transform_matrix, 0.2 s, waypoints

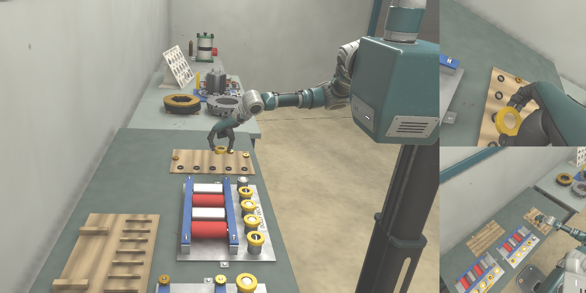R 419 -418 111, 0 -1 -100, 95 -31 0, 43, tips 15 18 124, 24 76 126, 6 76 125, -10 41 57, -22 40 52. Base. Camera 495 815 693, -5 -91 -42, -100 3 5
matrix: 0.313 0.950 -0.001 0.419 0.950 -0.313 -0.005 -0.418 -0.005 0.001 -1.000 0.111; gripper: 0.043; thumb: 0.015 0.018 0.124; index: 0.024 0.076 0.126; middle: 0.006 0.076 0.125; ring: -0.010 0.041 0.057; little: -0.022 0.040 0.052
base: 0.000 0.000 0.000

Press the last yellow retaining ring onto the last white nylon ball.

matrix: 0.011 1.000 -0.004 0.375 1.000 -0.011 -0.002 -0.342 -0.002 -0.003 -1.000 0.109; gripper: 0.028; thumb: 0.016 0.040 0.120; index: 0.023 0.063 0.124; middle: 0.006 0.064 0.122; ring: -0.011 0.042 0.056; little: -0.021 0.040 0.052
